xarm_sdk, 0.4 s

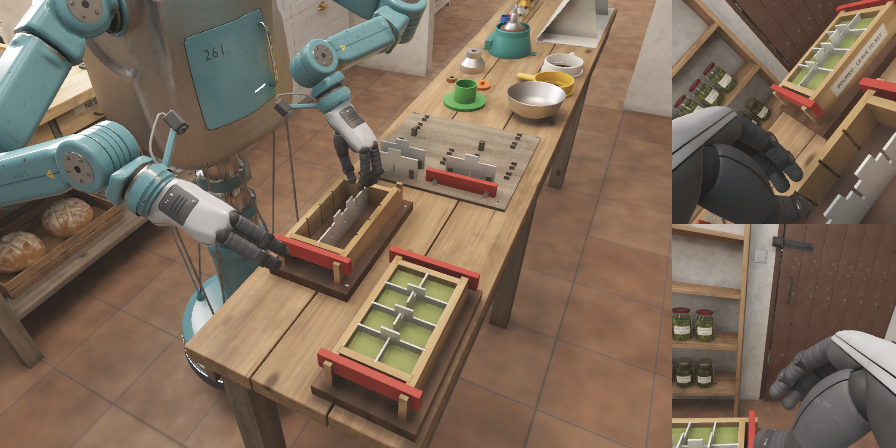R 558 -341 1059, 37 51 -77, 92 -29 25, 30, tips 15 24 124, 24 70 125, 6 69 125. L 443 -11 927, 4 -2 -100, -100 8 -4, 13, tips 15 -33 124, 24 -60 126, 7 -61 125. Base. Camera 939 -640 1479, -51 58 -63, 78 62 -6
right.set_servo_cartesian([558.4, -341.3, 1059.0, 162.5, -35.6, 82.9])
right.set_gripper_position(269)
right.move_thumb(14.9, 24.1, 124.1)
right.move_index(23.5, 69.6, 125.1)
right.move_middle(6.1, 69.4, 125.2)
left.set_servo_cartesian([443.4, -10.9, 927.3, -177.8, -0.7, -94.5])
left.set_gripper_position(112)
left.move_thumb(14.8, -33.0, 124.5)
left.move_index(24.0, -60.4, 125.6)
left.move_middle(6.6, -60.9, 125.0)
base.move(0.0, 0.0, 0.0)

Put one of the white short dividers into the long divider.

right.set_servo_cartesian([558.3, -341.1, 1059.0, 162.5, -35.6, 82.9])
right.set_gripper_position(267)
right.move_thumb(15.0, 24.7, 124.1)
right.move_middle(6.0, 69.5, 125.1)
left.set_servo_cartesian([472.2, 53.1, 937.2, -178.5, -0.7, -111.7])
left.set_gripper_position(110)
left.move_thumb(14.9, -32.8, 124.5)
left.move_index(24.0, -60.5, 125.6)
left.move_middle(6.6, -60.8, 125.0)
base.move(-0.1, 0.0, 0.0)
